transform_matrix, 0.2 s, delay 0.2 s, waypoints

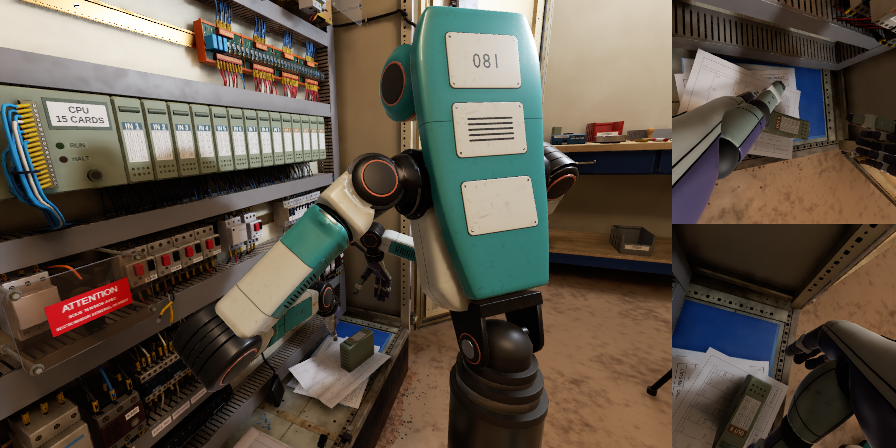R 541 35 463, -10 48 -87, 34 -81 -48, 93, tips 15 -10 122, 21 103 119, 4 105 123, -13 106 119, -28 102 98. L 408 136 490, 23 -92 -32, -55 -39 73, 26, tips 56 -104 74, 27 -140 92, 4 -150 97, -17 -142 92, -39 -120 81. Camera -392 410 971, 93 -27 -24, -29 -95 -5
right matrix: 0.934 0.342 -0.100 0.541 0.347 -0.807 0.478 0.035 0.083 -0.481 -0.873 0.463; gripper: 0.093; thumb: 0.015 -0.010 0.122; index: 0.021 0.103 0.119; middle: 0.004 0.105 0.123; ring: -0.013 0.106 0.119; little: -0.028 0.102 0.098
left matrix: 0.800 -0.555 0.227 0.408 -0.011 -0.393 -0.919 0.136 0.599 0.733 -0.321 0.490; gripper: 0.026; thumb: 0.056 -0.104 0.074; index: 0.027 -0.140 0.092; middle: 0.004 -0.150 0.097; ring: -0.017 -0.142 0.092; little: -0.039 -0.120 0.081

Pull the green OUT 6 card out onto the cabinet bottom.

done
